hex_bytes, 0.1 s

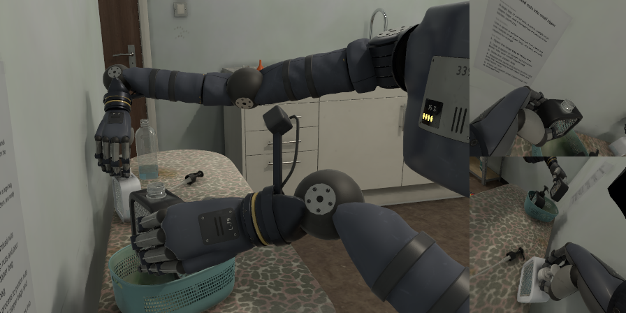R -259 291 947, -2 100 0, 9 0 -100, 20, tips 15 28 124, 22 63 125, 4 62 124, -13 58 122, -28 60 110. L -96 238 516, -50 44 75, 85 6 53, 34, tips 15 -21 124, 21 -71 126, 4 -70 125, -13 -70 122, -28 -88 110. Camera 1126, -1 27 96, 100 3 0

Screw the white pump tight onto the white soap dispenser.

7F28078087F87EF859F34800800800800800800800800800800800800800800800800800800800800800CC7800800800800800800800800800800800800800800800
